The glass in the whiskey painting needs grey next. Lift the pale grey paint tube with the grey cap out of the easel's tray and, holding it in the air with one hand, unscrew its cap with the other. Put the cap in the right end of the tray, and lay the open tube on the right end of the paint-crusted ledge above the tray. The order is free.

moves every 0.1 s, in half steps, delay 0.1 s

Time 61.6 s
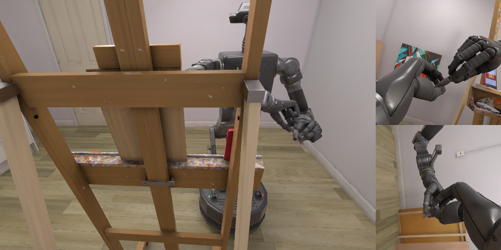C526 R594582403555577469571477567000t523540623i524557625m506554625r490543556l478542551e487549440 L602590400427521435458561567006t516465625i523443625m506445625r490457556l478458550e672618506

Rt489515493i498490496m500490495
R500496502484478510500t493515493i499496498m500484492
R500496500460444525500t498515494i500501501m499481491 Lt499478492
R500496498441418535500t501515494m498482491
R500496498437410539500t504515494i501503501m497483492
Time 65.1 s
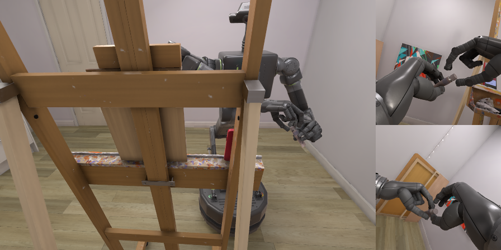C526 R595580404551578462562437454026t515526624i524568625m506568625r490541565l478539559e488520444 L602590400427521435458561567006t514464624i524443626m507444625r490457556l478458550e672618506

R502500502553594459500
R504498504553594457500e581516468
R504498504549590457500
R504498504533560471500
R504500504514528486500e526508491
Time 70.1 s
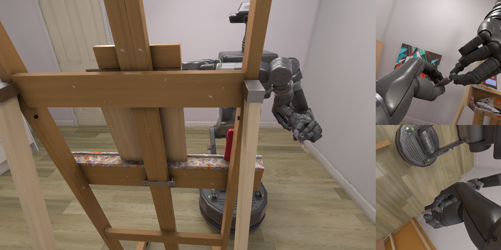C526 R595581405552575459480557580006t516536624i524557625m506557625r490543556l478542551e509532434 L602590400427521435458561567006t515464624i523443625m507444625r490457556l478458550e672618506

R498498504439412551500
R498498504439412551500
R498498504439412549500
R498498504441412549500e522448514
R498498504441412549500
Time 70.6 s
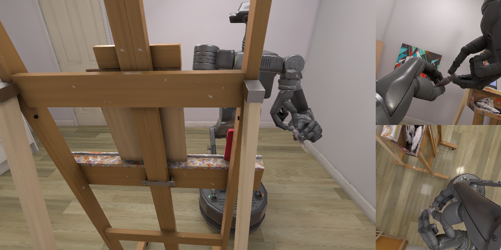C526 R595581405552575459418557502006t516536624i524557625m506557625r490543556l478542551e518519436 L602590400427521435458561567006t515464624i523443625m507444625r490457556l478458550e672618506

R498498504441414547500
R498498506461442531500
hold
R498498502498496502500
R498500502t499509497i499495499m500496499
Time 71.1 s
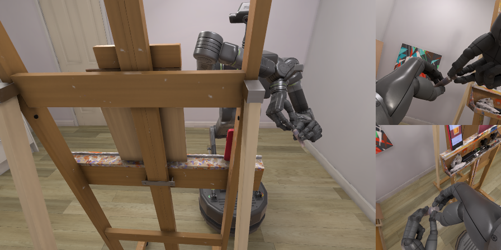C526 R595581405552576460420525446006t516536624i524557625m506557625r490543556l478542551e519513438 L602590400427521435458561567006t515464624i523443625m507444625r490457556l478458550e672618506

Rt498507498i499496499m500497499
Rt499504499i499498499m500498499
Rt500501500i500499500m500499500
Rt501500500i500501500m500501500
Rt500499500i500501500
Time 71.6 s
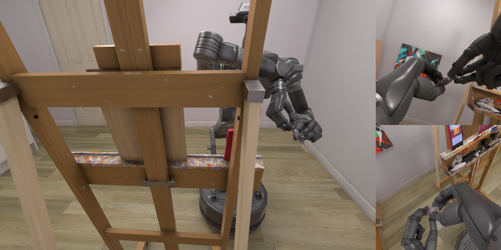C526 R595581405552576460420526446008t516535625i524558626m507558626r490543556l478542551e519513438 L602590400427521435458561567006t515464624i523443625m507444625r490457556l478458550e673618506

Rt500498499i500502499m500502499
Rt500497499i500502499m500503499
Rt499495500i500506500m500506500r500499502l500499501
Rt499497500m500504500r500499504l501498505
Ri500503500l500499504
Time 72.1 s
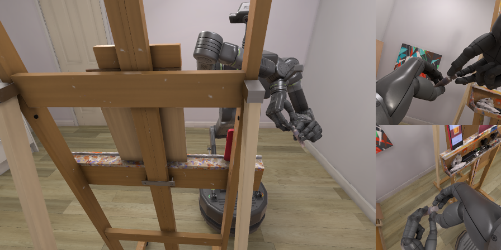C526 R595581405552576460420526446018t516530624i524563625m507563625r490542557l478541552e518513438 L602590400427521435458561567006t515464624i523443625m506444625r490457556l478458550e672618506

Rr500499506l500499503
R498498500510516490500t500496500i500503500m500504500l500500502 Lt501479492i499510497
R498498500533550473500r500499504
R498498500551576459500l500500502
R498498500559588451500r500500502
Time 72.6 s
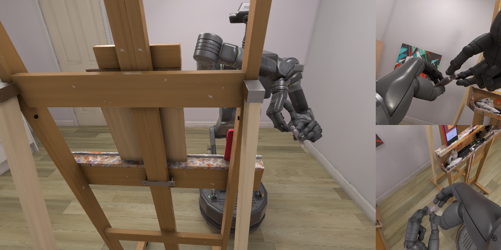C526 R595581405552575460416537461025t515527624i524567625m507567625r490541564l478540556e518515437 L602590400427521435458561567006t515464624i524443626m507444625r490457556l478458550e672618506

R498498500561588451500r500500501l500500502
R498498500561588451500
R498498500559588451500l501500501e466544495
R496498500559588451500
R496498500561588449500
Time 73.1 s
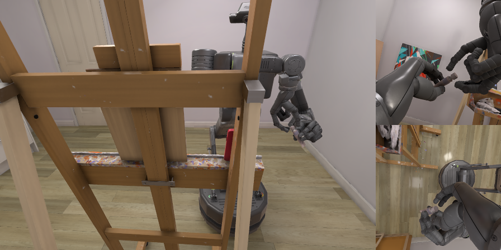C526 R595581405551576459452565559026t515526624i524568625m507568625r490541566l478540559e511529434 L602590400427521435458561567006t515464624i524443626m507444625r490457556l478458550e673618506

R496498502559588451500l500499501
R498498502559588451500
R498498502559588451500
R498500502559590449500
R498500502559590449500
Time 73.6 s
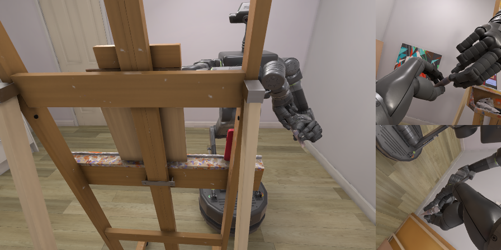C526 R595581405551576460537523590027t515526624i524568625m507568625r490541566l478539560e494544437 L602590400427521435458561567006t515464624i524443626m507444625r490457556l478458550e673618506

R498498504551572459500e435536531
R498498504528538477500
R500498504508512492500
hold
hold
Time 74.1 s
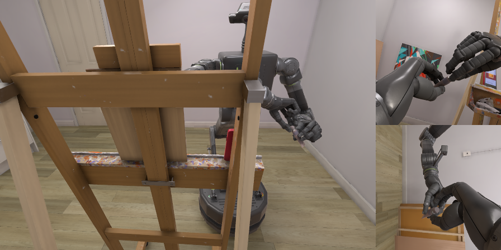C526 R595581405552576460572487568027t515526624i524568625m507568625r490541566l478539560e486549441 L602590400427521435458561567006t515464624i524443626m507444625r490457556l478458550e673618506

R498498498496502502500t500501500i499498500m500498500
R498496498494504504500t500502500m500499500 Lt501482494i498508497m499509496
R498496500496504504500t500506499i499496499m500497499r500500498l501501498 Lt500483494m499508496
Rt500503500i500495500m500496500r500500501l501500500 Lt500485495i499507497m499507497
Rt500502500r500500501
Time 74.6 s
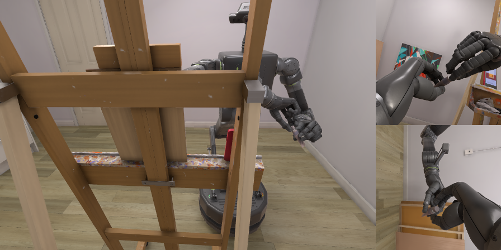C526 R594581404550576457573490567022t515528624i523565625m507566625r490541565l479539559e486547441 L602590400427521435458561567006t515465625i524443626m506444625r490457556l478458550e673618506

Rt500502501i501496500m500497501l500500501 Lt501486496i499506498m500506497
Ri500495500m500496501
Rt500503500i500495500m500495500 Lt500487496
Rt500505500i500495500m500494500
Ri500499500m500494500
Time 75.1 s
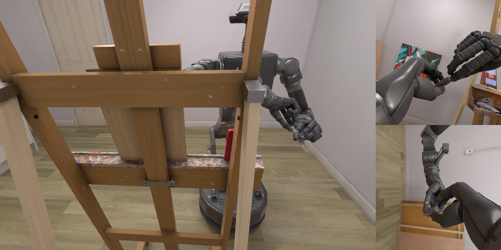C526 R594581404549576457574490567012t515532624i524558626m507560626r490541566l479539560e485547441 L602590400427521435458561567007t515465625i524442626m506444625r490457556l478458550e673618506

R500498500t500499500m500494500
Rt500504499i499496499m499498499
Rt500509497i499494498m499498497r500500497l500500498
R500498502496494504500
R500498502478466520500t501509497i499494498m500496498r500500497l501500497
